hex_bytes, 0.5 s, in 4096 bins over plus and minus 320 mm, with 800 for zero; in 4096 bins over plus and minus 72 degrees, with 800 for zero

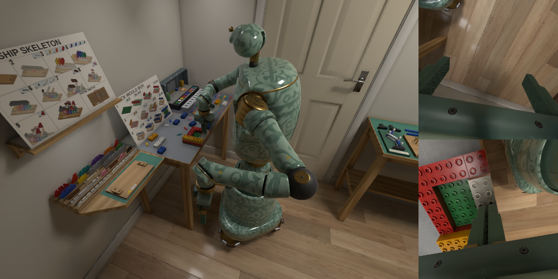R -29 724 1030, 0 100 0, 94 0 -34, 3. L -11 709 480, 0 100 0, -18 0 -98, 110. Base. Camera 792, 0 61 79, 100 0 0

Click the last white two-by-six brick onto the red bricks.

8047FF789800800800F0A800800800800800800000800800800
